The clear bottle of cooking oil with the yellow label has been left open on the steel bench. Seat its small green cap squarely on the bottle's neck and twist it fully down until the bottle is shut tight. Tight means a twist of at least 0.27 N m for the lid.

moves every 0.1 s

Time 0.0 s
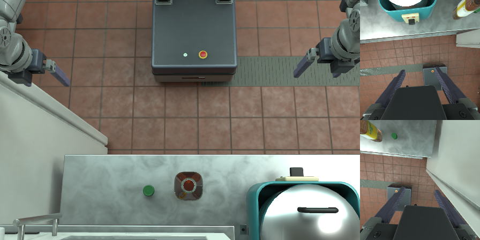C576 R418681317500600500400500501080e427618340 L576680319500600500400500502080e574618343

R501500499500500500476 L501503499
R506500493497500500500 L502503496497500500500
R514500483491499500500 L502502492494499500500
R525498471485498501500 L503501487489498500500
R534494462479497500500 L503498482484497500500
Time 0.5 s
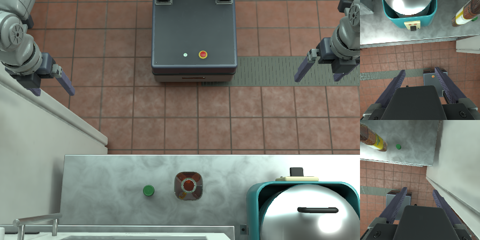C576 R424680309500599485400500500065e431618341 L576680316500599488400500500080e574618346

R539489456476497500500 L504495480480497500500
R539484455474497499500 L504492480479497500500
R539479455474497499500 L504489480480497499500
R540475455474497498500 L504486479480497499500
R540472455475497498500 L504483479480497499500
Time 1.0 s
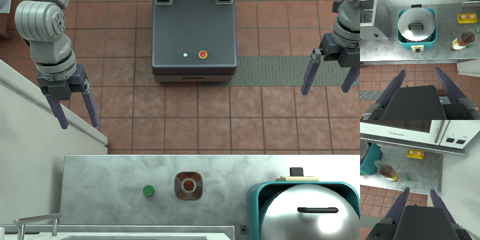C576 R444670287503583445400500495056e446618345 L578673306502589455400500495080e574618357

R539468456475497498500 L505480480480497499500
R538465458476497498500 L505478480480497498500
R536463460476497498500 L505475480480497498500
R533465464479498498500 L504475482481497498500
R528469470482498498500 L503477485484497498500
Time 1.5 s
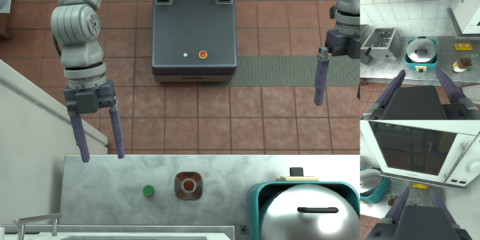C576 R461653267508556417400500490056e458618343 L579661297508569428401500489080e573618365

R522476477486498498500 L503482488488498499500
R515482484490498499500 L503488491491499499500
R510489490494499499500 L503493494
L501498497498500500500
L501501498499500500500
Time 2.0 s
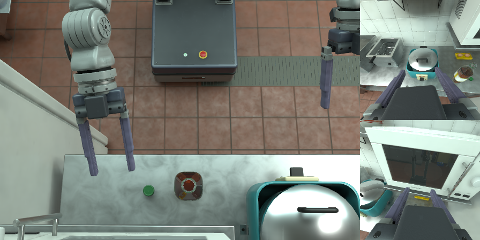C576 R466646261510545411401500488056e462618341 L580655294509561421401500488080e572618367

hold
hold
hold
hold
R502502498
R503502497
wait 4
R501505499e498504503 L502505499e497504503
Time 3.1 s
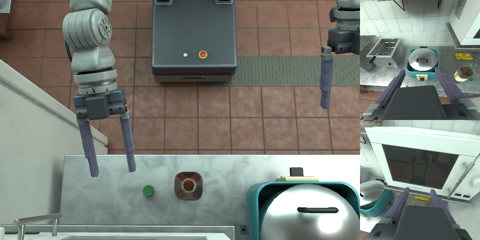C576 R466646261511545412401500488056e463618340 L580655294510561421401500488080e572618367

R501508499e498507503 L502509499e497507503
R502512498e498511502 L501513499e497511503
R502514498e498513502 L501516498e497513502
R502518498e498517502 L501519498e497517502
R501522499e498520503 L502523499e498520502
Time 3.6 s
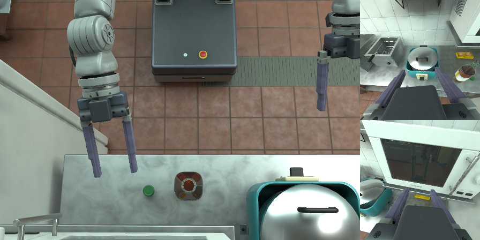C576 R466652261511545411401500488056e463624340 L580661294510560421401500488080e572624367

R501525499e498522502 L502526499e498522503
R501527499e498523502 L501528499e498523501
R501530499e498523501 L501531499e497523500
R501531499e498523500 L501532499e498523499
R501530498e498523500 L502531498e498523500
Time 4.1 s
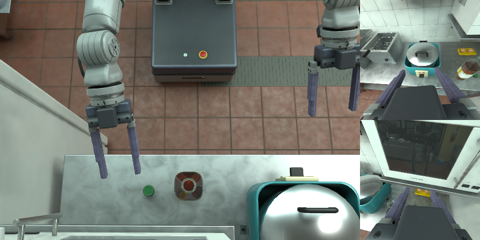C576 R466665261510546412401500488056e463636340 L580674294509562422401500488080e572636367

R502528498e498523501 L502529498e498523501
R502527499e498523502 L501529499e497523502
R502527499e498523503 L501528499e497523503
R501528499e498523502 L501529499e497523502
R501528499e498523501 L501530499e498523501
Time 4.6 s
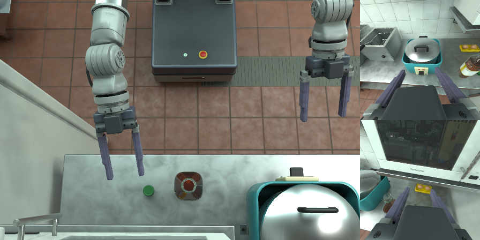C576 R467677261510547412401500488056e463649340 L580686294509562422401500488080e572649367

R501528499e498523502 L501530499e498523502
R501528499e498523502 L501529499e498523502
R501526499e498523502 L501527499e498523502
R501527499e498523502 L502528499e498523502
R501528499e498523501 L502529499e498523501
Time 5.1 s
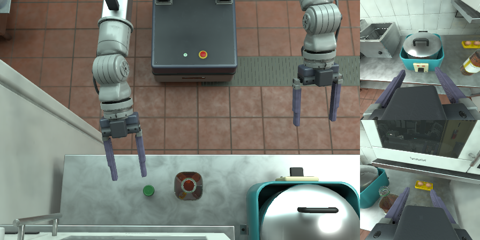C576 R466690261510546412401500488056e463661340 L580699294509561422401500488080e572661367

R501528498e498523501 L501530499e498523501
R501528498e498523501 L501530499e497523501
R501527499e498523502 L501528499e498523502
R502527499e498523502 L501528499e498523502
R502527499e499523502 L501529499e498523501
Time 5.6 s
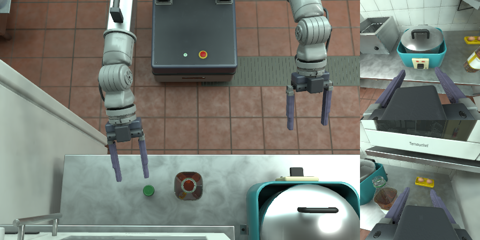C576 R466702261510546412401500488056e462673340 L580711294509562422401500488080e572674367

R501528499e498523501 L501529498e498523501
R501528499e498523502 L501529498e498523501
R501527499e498523502 L501529499e498523502
R501527499e498523502 L501528499e498523502
R501528499e498524501 L501529499e498524502
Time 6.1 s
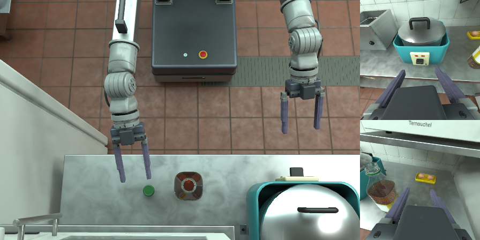C576 R466715261510546412401500488056e463686340 L580724294509562422401500488080e572686367

R501527499e498523501 L501529499e498523502
R501528499e499523501 L501529499e498523502
R501528499e499523501 L502529499e498523502
R501528499e499523501 L501529499e498523501
R501527499e499523501 L501528499e498523502
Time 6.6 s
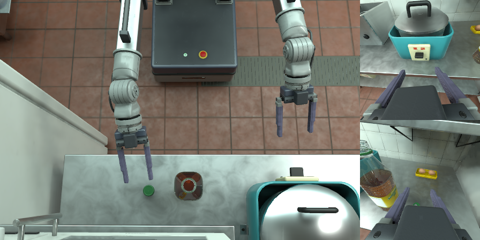C576 R466727261510547412401500488056e462699340 L580736294509562422401500488080e572699367

R501527499e499523501 L501529499e498523502
R501527499e499523501 L501529499e498523502
R501528499e499523501 L501529499e498523502
R501526499e499523502 L501527499e498523503
R501523499e498523503 L501524499e498523504
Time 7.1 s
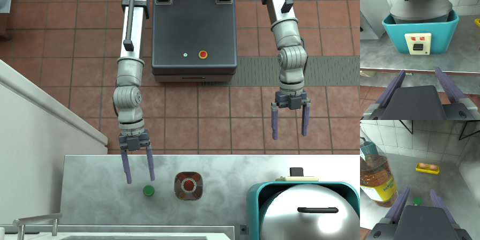C576 R466740261510546412401500488056e462711340 L580749294509561422401500488080e572711367

R501519499e498521503 L501520499e498521504
R501515499e498515502 L501516500e498515503
R501510499e499510502 L501512500e498510502
R501507499e499506502 L501508499e498506502
hold
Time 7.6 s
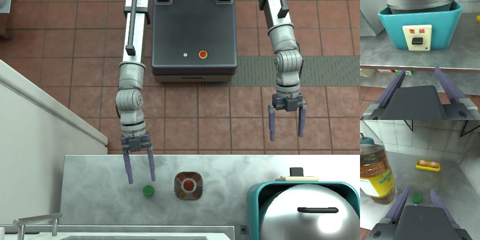C576 R466746261510545411401500488056e462718341 L580755294510560421401500488080e571718367

hold
hold
R501502499 L501503499
R501507499e499506502 L501509499e498506502
R501516499e499515502 L501517499e498515502
R501524499e499521501 L501525499e498521501
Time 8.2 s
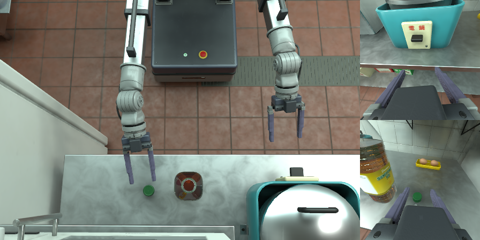C576 R466750261510545411401500488056e462721341 L580759294510560421401500488080e571721367

R501528499e499523501 L501529499e498523501
R501528499e499524501 L501529499e498524501
R501523499e499522502 L501524499e498522503
R501514499e499514502 L501515500e498514503
hold
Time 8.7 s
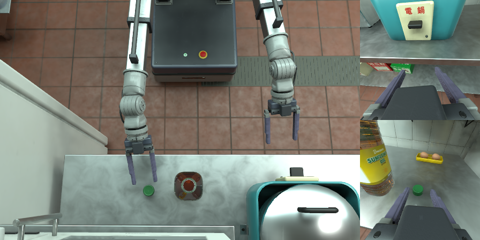C576 R466760261510545411401500488056e462732341 L580769294510560421401500488080e571732367

hold
hold
hold
R503503493501500501500
R506506487502500501500
R507511482505500501500
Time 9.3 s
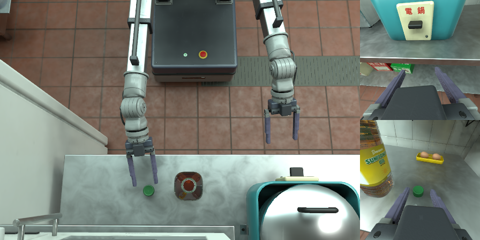C576 R467760260510546412401500488056e463732338 L580769294510560421401500488080e571732368

R506515482507500501500
R505516486508500501500
R503513491507500501500
R502510494
R502506496503500501500
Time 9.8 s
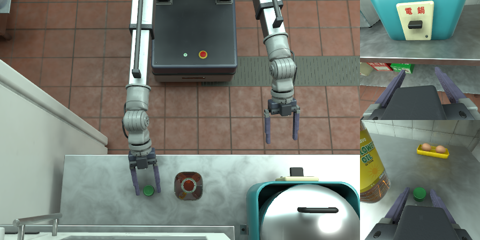C576 R469766253509556417401500488056e465732329 L580769294510560421401500488080e571732368

R502504498
hold
hold
R500502499500500500460
R500502499500500500460
R501501499500500500460
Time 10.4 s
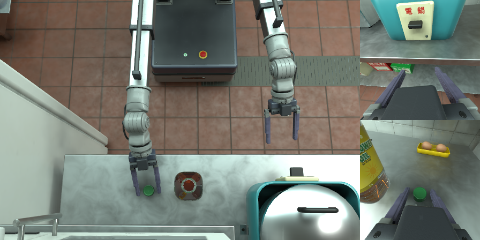C576 R469767252509557418401499488056e465732328 L580769294510560421401500488080e571732368

hold
hold
R501502499500500500460
R501502499500500500463
hold
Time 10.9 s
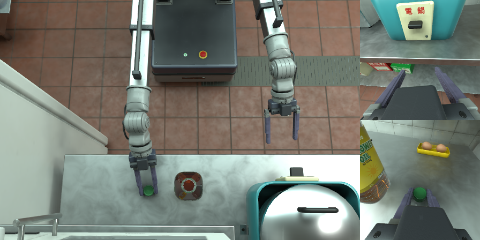C576 R469767252509557418401500488036e465732328 L580769294510560421401500488080e571732368

R501501499
R501497499498500500500
R501492499495500499500
R501488498493500499500
R501487498493500499500
R501492498495500500500
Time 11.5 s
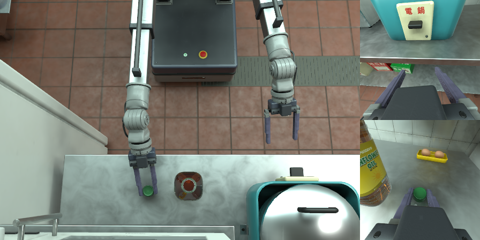C576 R469763252510549414401500488036e465732330 L580769294510560421401500488080e571732368

R501497499498500500500
hold
hold
L501502499
R501499499 L501500499
R501495499e498494501 L501496499e498494501
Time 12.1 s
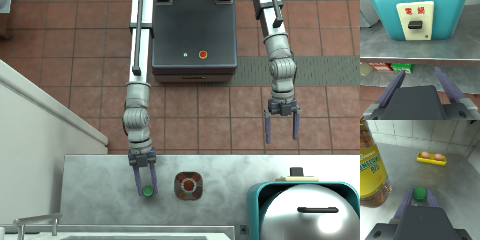C576 R469761252510548413401500488036e465732331 L580769294510560421401500488080e571732368

R501490499e498488501 L501491499e498488501
R501485499e498484502 L501486499e498484501
R501481499e498480502 L501482499e498480502
R501476499e497478503 L501477499e498478503
R501472499e497477504 L501473499e498477504
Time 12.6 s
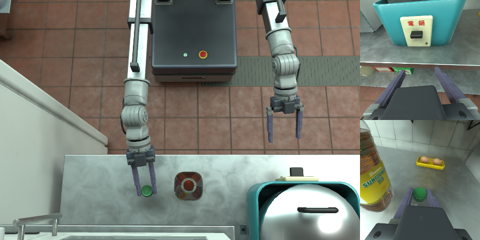C576 R469753252510548413401500488036e465723331 L580760294510560421401500488080e571723368

R501472499e497476504 L501473499e498476505
R501473499e498477503 L501474499e498477504
R501475499e498477502 L501476499e498477502
R501475499e498477503 L501475499e498477503
R501475499e498477502 L501476499e498477503
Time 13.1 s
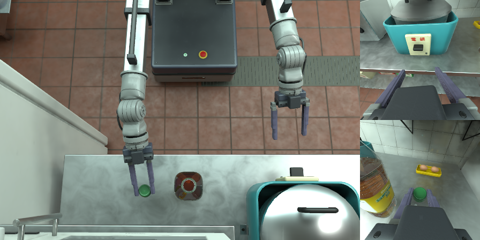C576 R469739252510546412401500488036e465711331 L580747294510559420401500488080e571711368

R501475499e498477502 L501476499e498477502
R501475499e498477502 L501476499e498477502
R501475499e498477502 L501476499e498477502
R501475499e498477502 L501476499e498477502
R501476499e498477502 L501476499e498477502
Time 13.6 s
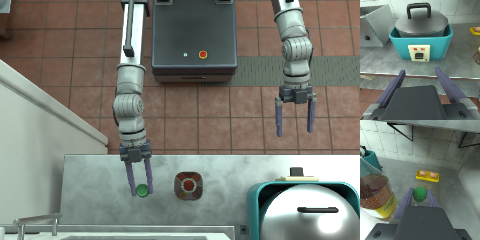C576 R469727252510546412401500488036e465698331 L580734294510559420401500488080e571698368

R501475499e497477503 L501475499e498477503
R501475499e497477502 L501476499e498477503
R501474499e497477503 L501475499e498477503
R501476499e498477502 L501477499e498477502
R501476499e498477502 L501477499e498477502
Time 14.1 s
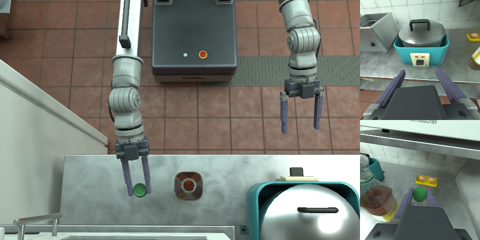C576 R469714252510546412401500488036e465686331 L580722294510559420401500488080e571686368

R501475499e498477502 L502476499e498477502
R501476499e498477502 L502476499e498477503
R501475499e498477502 L501476499e498477503
R502476499e498477502 L501477499e498477502
R502479499e498477501 L501480499e498477501
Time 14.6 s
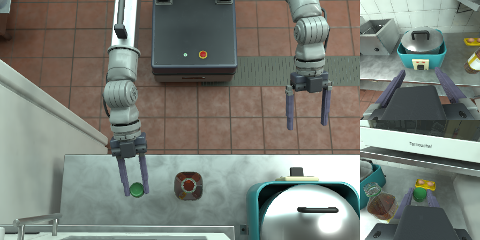C576 R469702252510546412401500488036e465673331 L580709294510559420401500488080e571673368

R501484499e498479500 L501484499e498479500
R501489498e497486500 L501490499e498486500
R501495499e497494501 L501497499e498494502
hold
hold
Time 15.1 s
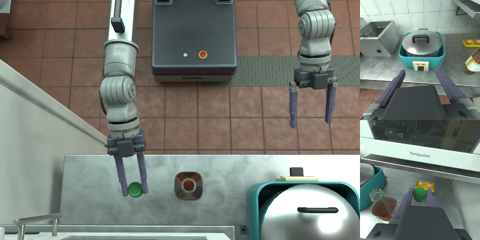C576 R469696252510548413401500488036e465667331 L580704294510560421401500488080e572667367

hold
hold
R508502497500495498500
R515502497501489496500
R522501496502482494500
R527500496502477492500
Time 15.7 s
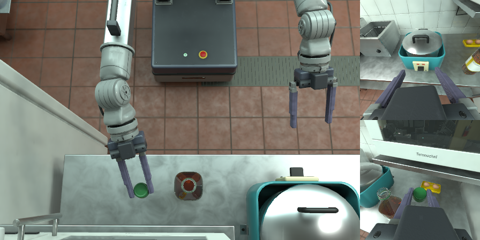C576 R474696251524548416403505475036e461667328 L580704294510560421401500488080e572667367

R529499496503475491500
R530499497504475491500
R529500498505475492500
R529500499506475493500
R529500500507475493500
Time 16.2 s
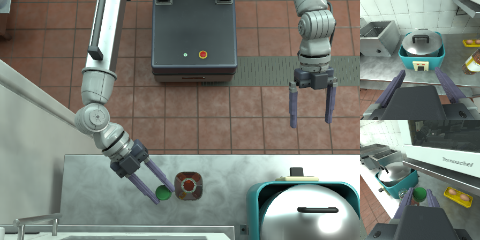C576 R488695250564547438424521438036e452667313 L580704294510560421401500488080e572667367

R528501501508476494500
R524502502507479496500
R520502502507483497500
R515502503506489498500
R511503502505494499500
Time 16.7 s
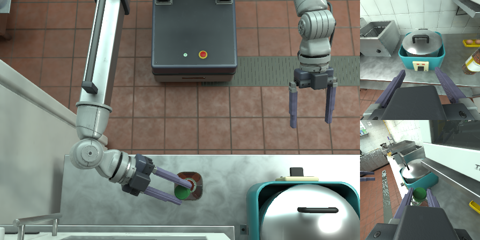C576 R499695252583546468450534420036e451667296 L580704294510560421401500488080e572667367

R508506503503497501500
R505508502502499503500
R504508502501500503500
R503508502501500503500
R504506503
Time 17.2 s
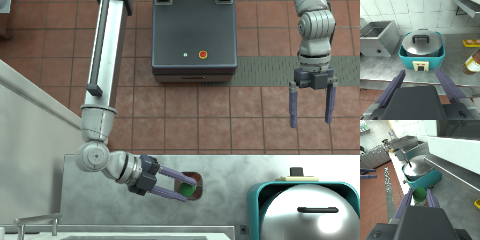C576 R502698253582550472451535420036e454667295 L580704294510560421401500488080e572667367

R504504503500500502500
R504503503497498502500
R504503503494496503500
R503504502490493505500
R503504501487491506500
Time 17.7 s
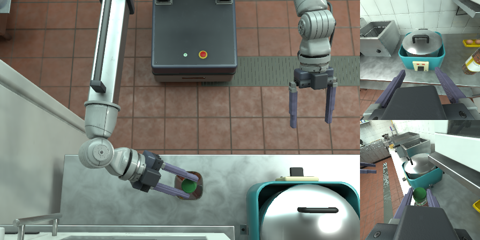C576 R503699255581552472454526415036e456667297 L580704294510560421401500488080e572667367

R502505500486490507500
R502506500487491507500
R502506500489492507500
R502506499491493506500
R501505499495496504500
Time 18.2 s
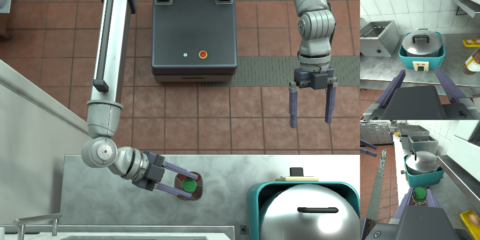C576 R503701256579556473466502406036e457667297 L580704294510560421401500488080e572667367

R501503499498498502500
hold
hold
hold
R501503498501500501500
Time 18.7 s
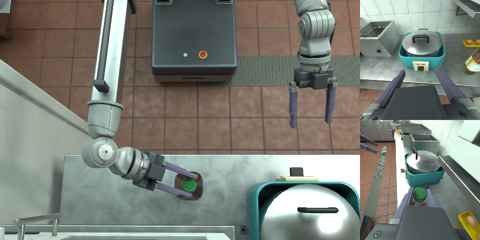C576 R503701256578556473468500405035e457667297 L580704294510560421401500488080e572667367

R501505498501502502500
R501505498501508502500
R501506497501516502500
R501506496502526502500
R500506496502534502500
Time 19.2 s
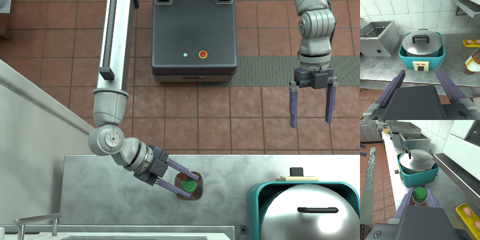C576 R503702256571557458449500414036e461667305 L580703294510560421401500488080e572667367

R499506496502538502500
R499506496502539501500
R499506496502537501500
R499506497502536501500
R499506497502534501500
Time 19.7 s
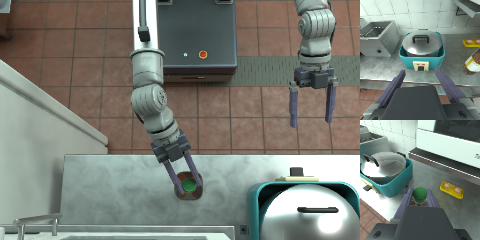C576 R502702255531557424407500463035e482667326 L580704294510560421401500488080e572667367

R499506497502533500500
R499507498502532500500
R499507498502533500500
R499507498502534500500
R498507498502536499500
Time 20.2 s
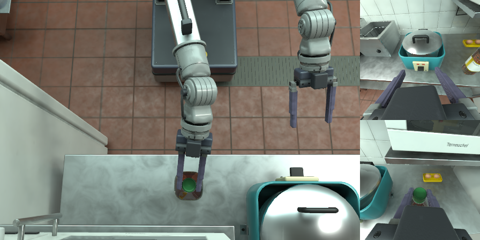C576 R500702254485557420402500519035e505667328 L580704294510560421401500488080e571667367

R498506499502537499500
R499506499501533499500
R499506499501526499500
R500506499501518499500
R501506499501511499511 L501503498
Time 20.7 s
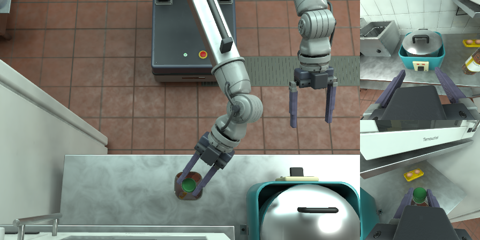C576 R499702255448557437423500564035e525667317 L580704294510560421401500488080e571667367

R501505498501505499500
hold
R501505498
hold
hold
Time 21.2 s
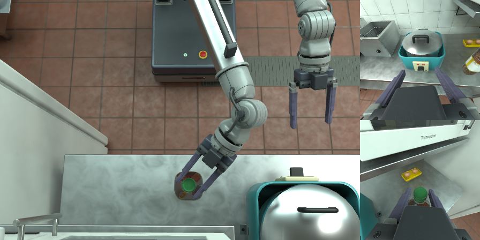C576 R499703255446558439426500567046e526667316 L580704294510560421401500488080e572667367

R501502499500498500500
R502501498500489500500
R503501498499478501500
R503501499500467500500
R504502498500461500500
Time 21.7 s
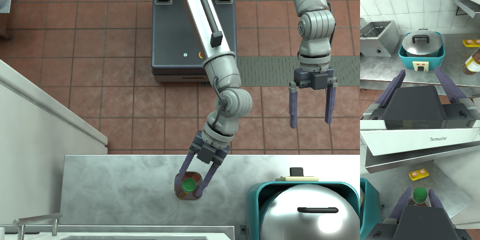C576 R500702254464558427410500544046e516667323 L580704294510560421401500488080e571667367

R504502498500461500500
R504501498500464500500
R504501498500467500500
R504501499500468500500
R504502499500468500500
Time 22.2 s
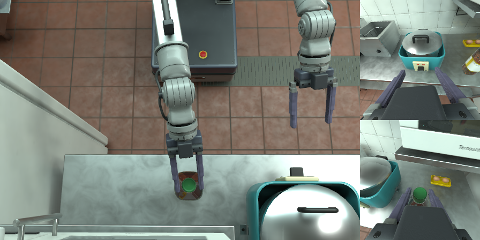C576 R501702254513558420401500484046e491667329 L580704294510560421401500488080e572667367

R504502499500468500500
R504502499500466500500
R505502501500460500500
R505501502500453499500
R505500502500454499500
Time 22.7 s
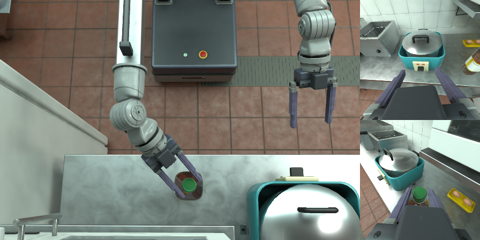C576 R502703255554558439425500433046e467667314 L580704294510560421401500488080e572667367

R504501501500461499500
R503502501500474500500
R501501501500485500460
R501501501500494500460
R502502499501498500460
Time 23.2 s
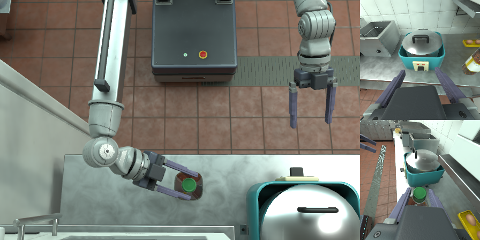C576 R503702256577557473467500406046e457667297 L580704294510560421401500488080e572667367

hold
R502502498500500500460
R501502499500500500464
R501502499500501500500
R501503498500508501500
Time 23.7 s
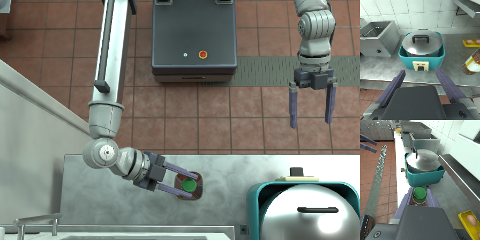C576 R503702256577557473467500406036e458667297 L580704294510560421401500488080e572667367

R501504497500516501500
R500505497501527501500
R499505496501537501500
R499505496501541501500
R498505496501542501500
